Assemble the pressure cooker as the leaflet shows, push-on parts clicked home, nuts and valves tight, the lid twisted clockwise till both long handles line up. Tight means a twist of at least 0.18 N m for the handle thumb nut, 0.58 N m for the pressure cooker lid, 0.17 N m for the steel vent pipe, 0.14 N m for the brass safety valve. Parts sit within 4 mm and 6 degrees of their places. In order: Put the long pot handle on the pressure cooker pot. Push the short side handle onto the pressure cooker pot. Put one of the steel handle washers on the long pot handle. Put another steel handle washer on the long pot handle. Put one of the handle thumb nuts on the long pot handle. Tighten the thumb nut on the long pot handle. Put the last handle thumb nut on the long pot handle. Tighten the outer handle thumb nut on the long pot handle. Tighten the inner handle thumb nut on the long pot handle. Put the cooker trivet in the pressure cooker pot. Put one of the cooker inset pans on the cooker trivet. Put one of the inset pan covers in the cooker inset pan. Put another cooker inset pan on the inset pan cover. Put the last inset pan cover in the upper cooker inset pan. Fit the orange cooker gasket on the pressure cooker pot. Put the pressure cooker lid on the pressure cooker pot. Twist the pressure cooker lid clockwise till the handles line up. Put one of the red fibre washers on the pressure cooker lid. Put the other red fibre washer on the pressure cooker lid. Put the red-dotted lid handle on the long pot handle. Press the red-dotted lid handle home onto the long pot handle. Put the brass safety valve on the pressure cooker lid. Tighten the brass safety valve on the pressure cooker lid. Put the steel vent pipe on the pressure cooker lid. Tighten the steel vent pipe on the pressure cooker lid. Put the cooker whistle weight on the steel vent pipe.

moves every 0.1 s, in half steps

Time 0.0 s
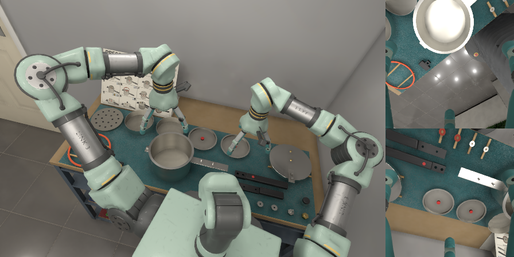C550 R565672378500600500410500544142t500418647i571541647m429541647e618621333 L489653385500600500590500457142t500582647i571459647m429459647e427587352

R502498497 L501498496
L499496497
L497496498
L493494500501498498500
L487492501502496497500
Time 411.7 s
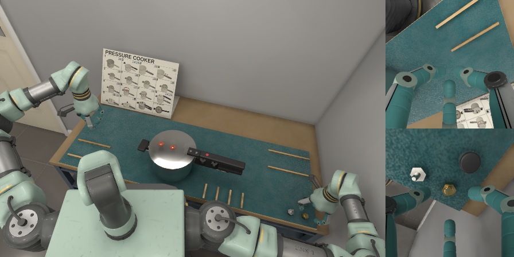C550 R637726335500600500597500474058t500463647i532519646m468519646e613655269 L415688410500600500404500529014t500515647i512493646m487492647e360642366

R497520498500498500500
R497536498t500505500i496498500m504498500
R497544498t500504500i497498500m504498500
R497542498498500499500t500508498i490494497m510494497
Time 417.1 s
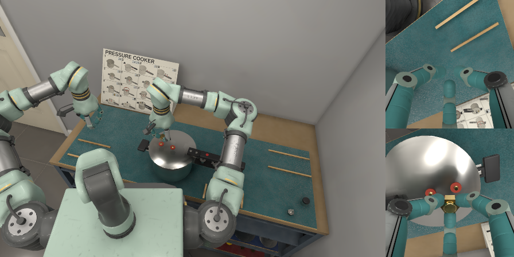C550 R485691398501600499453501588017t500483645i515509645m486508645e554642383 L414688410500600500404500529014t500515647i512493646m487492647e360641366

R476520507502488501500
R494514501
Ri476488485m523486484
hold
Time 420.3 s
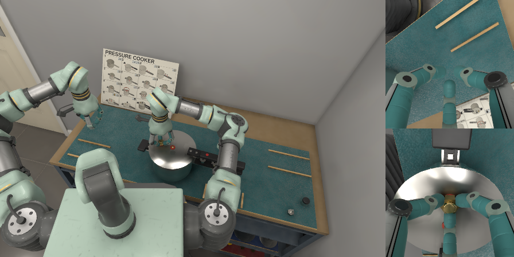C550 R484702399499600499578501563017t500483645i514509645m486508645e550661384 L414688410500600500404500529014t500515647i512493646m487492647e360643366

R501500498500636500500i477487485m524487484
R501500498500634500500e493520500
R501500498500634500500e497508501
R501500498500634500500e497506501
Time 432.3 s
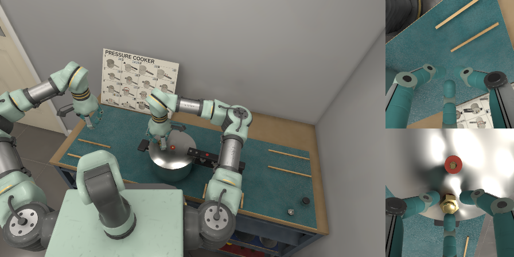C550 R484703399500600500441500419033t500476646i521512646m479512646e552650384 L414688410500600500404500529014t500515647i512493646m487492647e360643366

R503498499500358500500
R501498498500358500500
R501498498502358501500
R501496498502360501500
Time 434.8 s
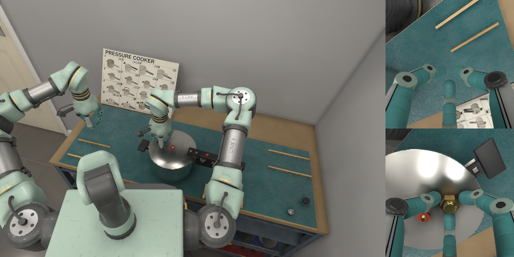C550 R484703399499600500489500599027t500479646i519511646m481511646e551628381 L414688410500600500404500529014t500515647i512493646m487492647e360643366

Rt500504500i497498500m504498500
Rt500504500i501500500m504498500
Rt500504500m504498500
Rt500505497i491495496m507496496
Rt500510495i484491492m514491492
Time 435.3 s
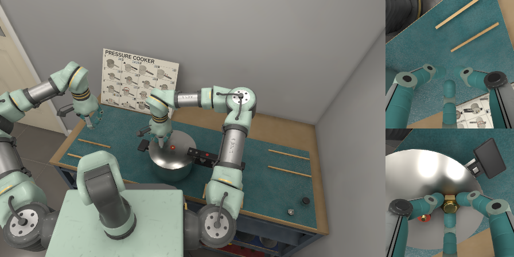C550 R484703399499600500489500599020t500482646i516509646m485509646e551628381 L414688410500600500404500529014t500515647i512493646m487492647e360643366

R501498498500506500500t500511494i483490491m515490490
R502496497500526500500t500513493i482490489m517490489
R502496497500554500500
R502496497500590500500t500514493i481490489m517490489
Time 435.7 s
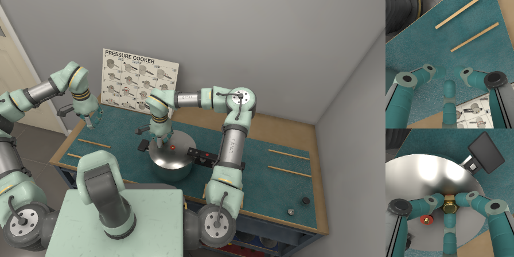C550 R484703399500600500509500600018t500483645i515508646m486509646e551629381 L414688410500600500404500529014t500515647i512493646m487492647e360643366

R502496497500618500500m517489489
R502496497500636500500i480490489m518488489
R502496497500642500500t500516491i478488486m520487486
R502496497499642502500t500518490i476487484m523486484
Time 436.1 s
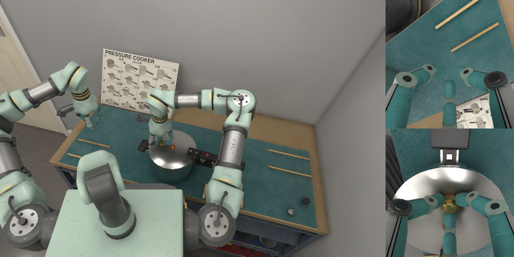C550 R484703399500600500579500561018t500483645i515508646m486508646e551632382 L414688410500600500404500529014t500515647i512493646m487492647e360643366

R501496498499642502500t500519490i475486484
R501496498499642502500m523485484
R501496498498642499500i475487484
R502496497498642499500
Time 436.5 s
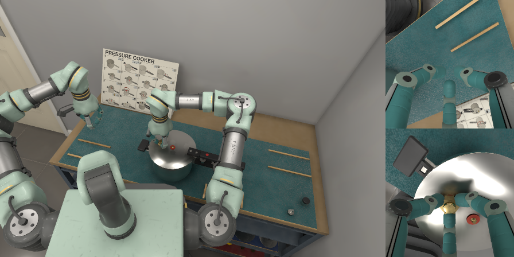C550 R484703399500600500598500479017t500483646i514508646m485508646e552636382 L414688410500600500404500529014t500515647i512493646m487492647e360643366

R502496497498642499500
R502496497500642500500
R501496498500642500500e501536506
R501496498500642500500
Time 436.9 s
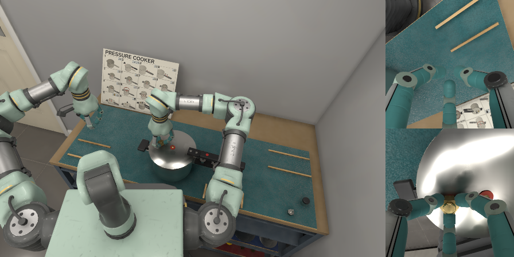C550 R484703399500600500546500411017t500483646i514508646m485508646e552640383 L414688410500600500404500529014t500515647i512493646m487492647e360643366

R501496498500642500500
R501496498500642500500
R501496498500642500500
R501496498500642500500
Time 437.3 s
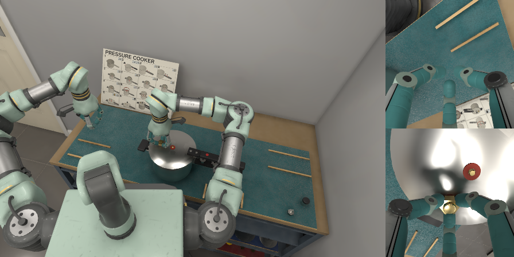C550 R484703399500600500461500408017t500483645i514508646m485508646e553646384 L414688410500600500404500529014t500515647i512493646m487492647e360643366

R501496498500642500500
R501496498500642500500
R501496498500642500500
R501496498500642500500
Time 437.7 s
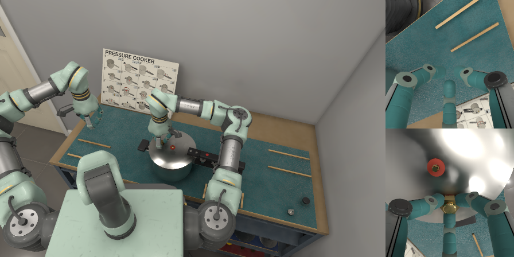C550 R484703399500600500404500470017t500483645i514508646m485508646e552652384 L414688410500600500404500529014t500515647i512493646m487492647e360643366

R501496498500636500500
R501496498500614500500
R501496498500586500500e494530501
R501496498500548500500
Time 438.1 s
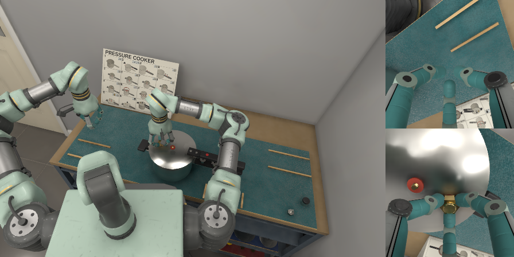C550 R484703399500600500407500536017t500483645i514508646m485508646e551658385 L414688410500600500404500529014t500515647i512493646m487492647e360643366

hold
R501496498500504500500
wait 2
Rt500513493i483490489m517489489
Rt500504498i495497497m505497497
Rt500499500i501500500m499500500
R502496497t500498500i502501500m498501500
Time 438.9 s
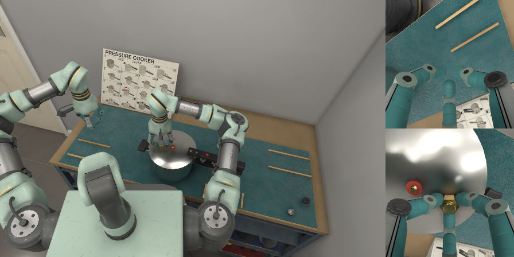C550 R484703399500600500408500540021t500481646i516509646m484509646e551659385 L414688410500600500404500529014t500515647i512493646m487492647e361644366

Rt500497500i502502500m497502500
Rt500497500i503502500m497502500
hold
Rt500498500i503502500m498502500
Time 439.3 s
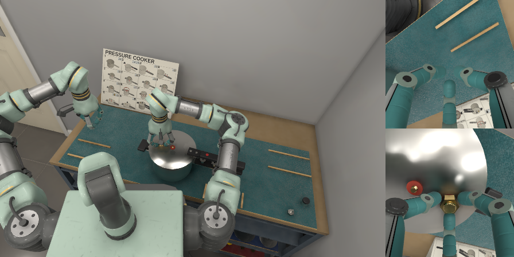C550 R484703399500600500408500540028t500478646i519511646m481511646e551659385 L414688410500600500404500529014t500515647i512493646m487492647e361644366

R501498498500494500500t500498500m498501500
R501498498500474500500m498501500
R501498498502448501500i501501501
R502498497502412501500t500499501
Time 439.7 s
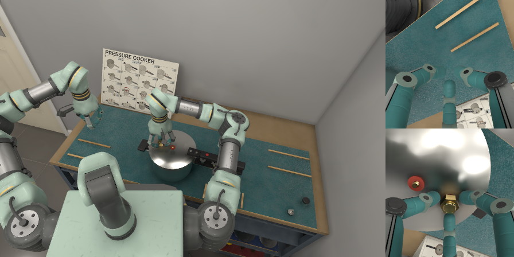C550 R484703399500600500402500522032t500476646i521512646m479512646e551658385 L414688410500600500404500529014t500515647i512493646m487492647e361644366

R502498497502386501500
R502496497500370500500
R501498498500366500500
R501496498500364500500
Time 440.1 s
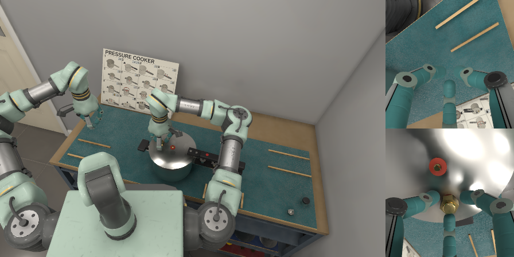C550 R484703399500600500416500446033t500476647i521512647m479512646e552652384 L414688410500600500404500529014t500515647i512493646m487492647e360644366

R501498498502364501500
R501496498502364501500
R502498497502364501500
R501496498500364500500
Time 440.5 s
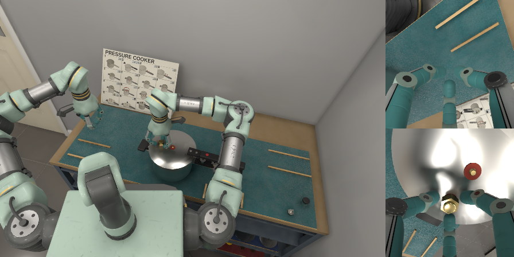C550 R484703399499600500484500401033t500476647i521512647m479512646e553645384 L414688410500600500404500529014t500515647i512493646m487492647e360644366

R502498497500364500500
R501498498500366500500
R502498497502366501500
R501498498502364501500
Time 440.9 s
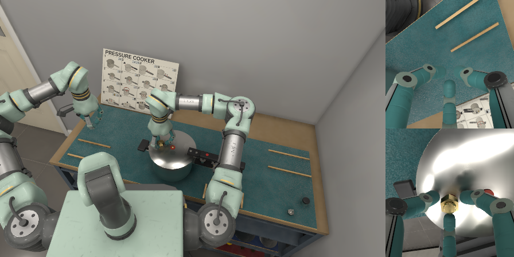C550 R484703399500600499562500422033t500476647i521512647m479512646e552640383 L414688410500600500404500529014t500515647i512493646m487492647e361644366

R501496498502364501500e497482498
R501498498502364501500
R502496497502364501500
R502498497500364500500
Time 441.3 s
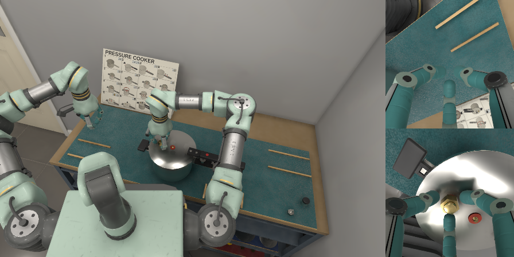C550 R484703399499600500600501495033t500476647i521512647m479512646e552636382 L414688410500600500404500529014t500515647i512493646m487492647e361643366

R502498497500370500500
R501498498500390500500
R501498498502418501500
R501496498502452501500
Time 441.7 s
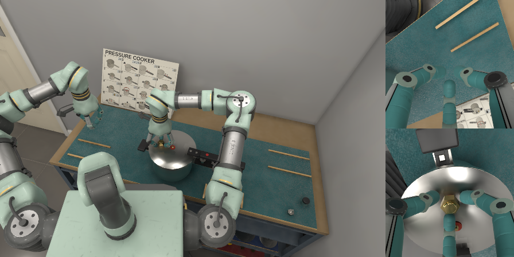C550 R484703399500600500583501555033t500476647i521512647m479512646e551633382 L414688410500600500404500529014t500515647i512493646m487492647e361643366

hold
hold
hold
Rt500506500i495497500m504498501
hold
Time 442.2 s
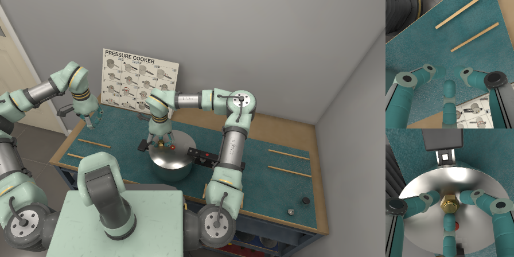C550 R484703399499600500581501559031t500477647i520512647m479512646e551632382 L414688410500600500404500529014t500515647i512493646m487492647e361643366

Rt500506499i495497499m504498500
Rt500506500i495497500m505497500
Rt500505500i497498500m505497500
Rt500500499i499499500m505497500
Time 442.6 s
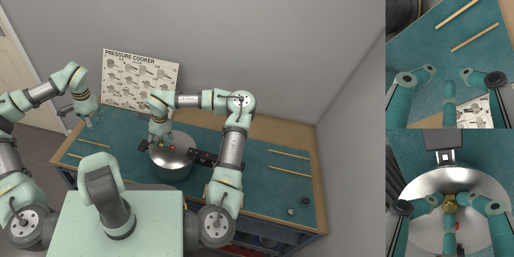C550 R484703399499600500581501559021t500483648i516510648m484509647e551632382 L414688410500600500404500529014t500515647i512493646m487492647e360643366

Rt500510495i487492493m512494494
Rt500525485i470482477m529484478
Rt500530481i465480470m534481471
R501498498t500529482i466480472m532481473
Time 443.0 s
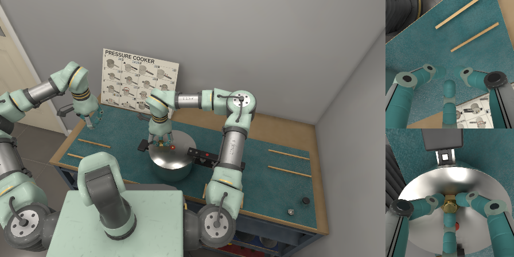C550 R484703399500600500581501559017t500484646i515509646m486508646e551632382 L414688410500600500404500529014t500515647i512493646m487492647e361644366

R501496498500506500500t500528483
R501496498500526500500
R501496498500552500500
R501496498500584500500
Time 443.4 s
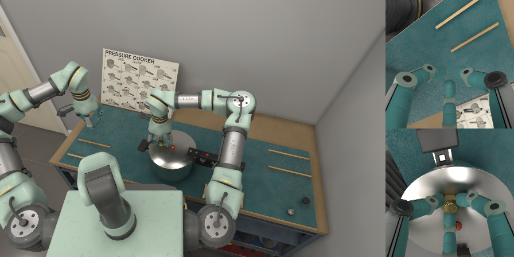C550 R484703399500600499588501548017t500484646i515508646m486508646e551633382 L414688410500600500404500529014t500515647i512493646m487492647e361643366

R501496498500608500500
R501496498500624500500
R501498498500628500500t500529481i465479470m534480470
R501496498500628500500t500532478i461478465m537478465
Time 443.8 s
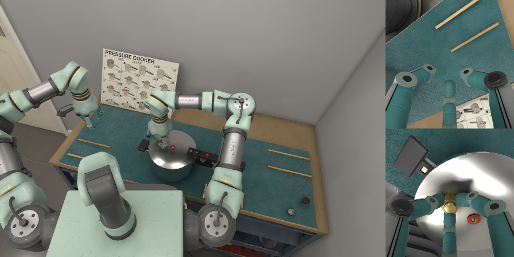C550 R484703399500600500598500479017t500484646i515508646m486508646e552636382 L414688410500600500404500529014t500515647i512493646m487492647e360643366

R504496498500628500500t500535474i459476459m540477459
R504496498500628500500t500536473i458475457m541476457e501532506
R502496497500628500500
R502496497500628500500
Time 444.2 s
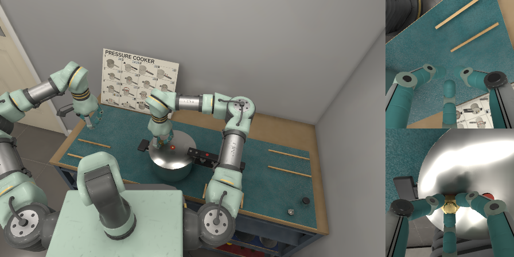C550 R484703399500600500554500416016t500485646i514508646m486508646e552641383 L414688410500600500404500529014t500515647i512493646m487492647e360643366

R502496497500628500500
R502496497498628499500
R502496497497628501500
R502496497499628502500
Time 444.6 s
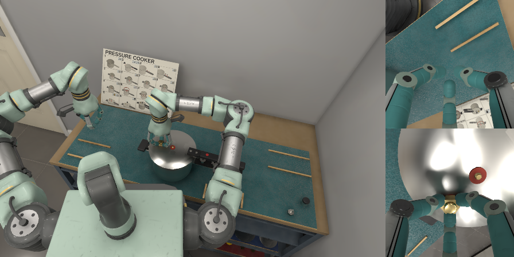C550 R484703400500600500479500402016t500485646i515508646m487508646e552645384 L414688410500600500404500529014t500515647i512493646m487492647e360643366

R502496497500622500500
R503496495500606500500i456478457
R503496495498582499500m536472458
R505496493500548500500i452483456m533470460
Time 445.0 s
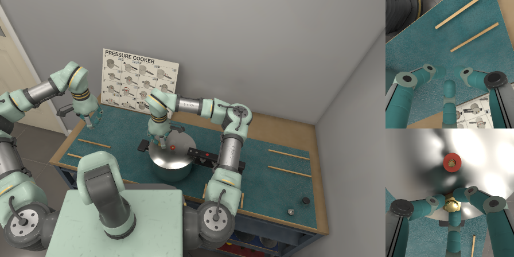C550 R483703400500600500423500436017t500486645i521500646m494514644e552650384 L414688410500600500404500529014t500515647i512493646m487492647e360643366

Rt501534475i449487456m530467461
Rt501532477i447491456m527463461
R505494496t501531476i447492455m526462460
Rt502531477i446493455m526461460
Rt502531477
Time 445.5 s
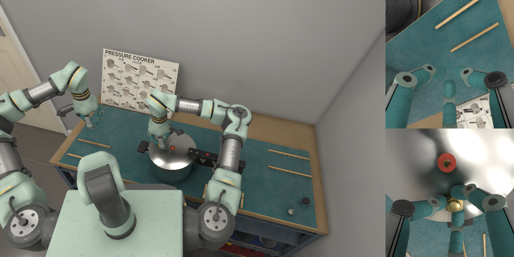C550 R483704400500600500417500444018t500488644i522498646m496516644e552651384 L414688410500600500404500529014t500515647i512493646m487492647e360643366

Rt502532477i445494454m526460459
R506494495499502502500t503532477i445495454m525459459
R505494496499510502500t503531477i444496453m525458458
R505494496499518502500t503531476m525457457
R503494495500516500500t503531477i443497453m524456457
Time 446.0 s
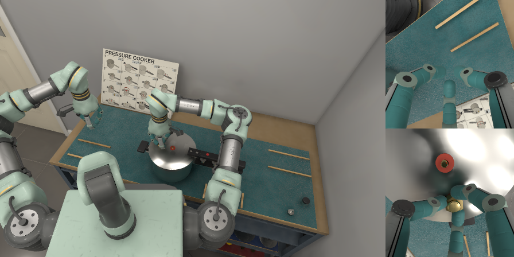C550 R484703400500600500414500449018t500488644i522498646m497516644e552651384 L414688410500600500404500529014t500515647i512493646m487492647e360643366

Rt504531477
R503494495t504531477
Rt504531477
Rt504531476i443497452
R503494495500504500500t505531476
R503494495500512500500t505531476m523456458
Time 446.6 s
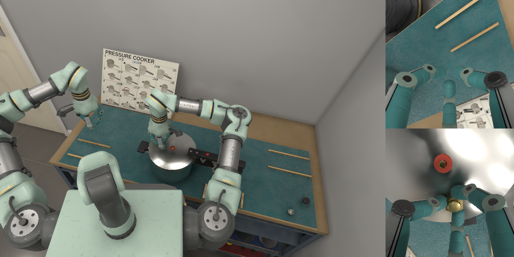C550 R484704400500600500413500451018t500488644i522498645m497516644e552651384 L414688410500600500404500529014t500515647i512493646m487492647e360643366

R503494495499518502500t505531477
R505494496501516503500t505531477m523456459
Rt505531477
Rt505531477
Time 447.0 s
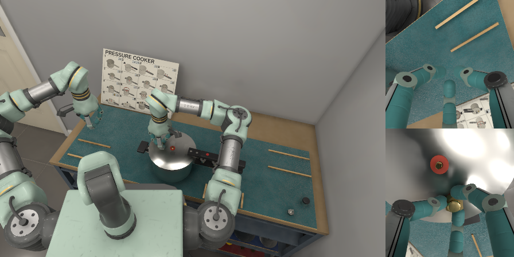C550 R484704400500600500409500459018t500488644i522498645m497516644e552652384 L414688410500600500404500529014t500515647i512493646m487492647e360643366

R503494495500500500500t505531477
Rt505531477
R503492495500502500500t505531477
R502492497500512500500t505531477
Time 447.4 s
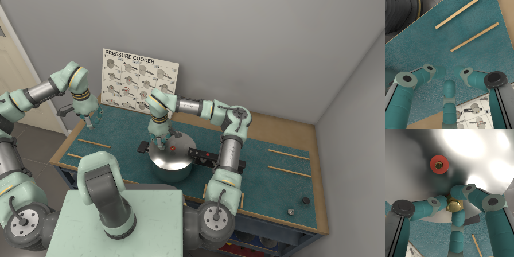C550 R484704400500600500409500460018t500488644i522498645m497516644e552652384 L414688410500600500404500529014t500515647i512493646m487492647e360643366

R502492497502518501500t505531477
R502494497501516503500t505531476
Rt505531476
Rt505531477
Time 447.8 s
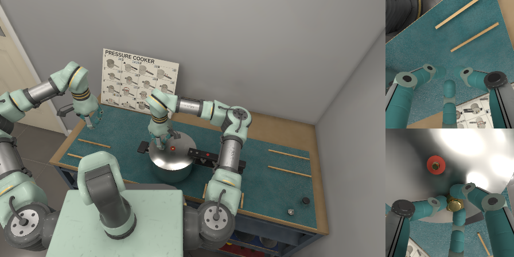C550 R484704400500600500406500467018t500488644i523496645m499517643e552653384 L414688410500600500404500529014t500515647i512493646m487492647e360643366

Rt505531477
R501492496500500500500t505531477
Rt505531476
Rt505531476
Rt505531476
R502492497502502501500t505531476
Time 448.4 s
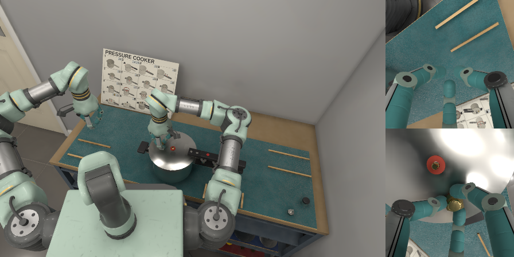C550 R484704399500600499406500467018t500488644i523496645m499516643e552652384 L414688410500600500404500529014t500515647i512493646m487492647e360643366

R502492497502512501500t505531476
R502492497502518501500t505531476
R502492497499516502500t505531477m520455461
Rt505531477
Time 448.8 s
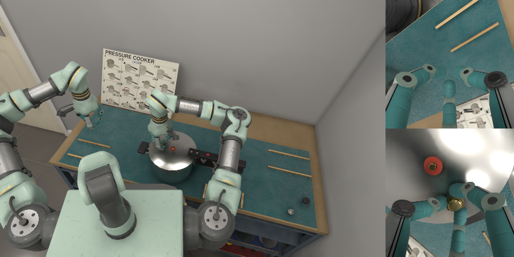C550 R484704399500600499403500475019t500489644i523494645m501517642e552653384 L414688410500600500404500529014t500515647i512493646m487492647e360643366

Rt505531477
R501492496502502501500t505530477
Rt505529477
Rt505529477m517454461
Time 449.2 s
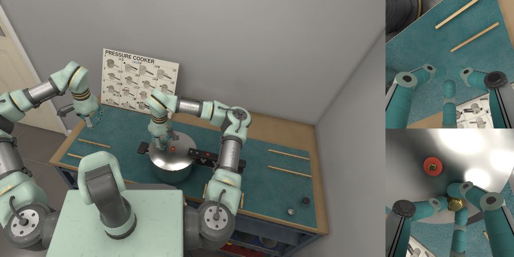C550 R484704399500600500403500476019t500490643i523492644m502518642e552653384 L414688410500600500404500529014t500515647i512493646m487492647e360643366

Rt505530477
R501492498499502502500t505529477
R501492498499510502500t505529477
R501490498499516502500t505529478
R501490496502514501500t505529478
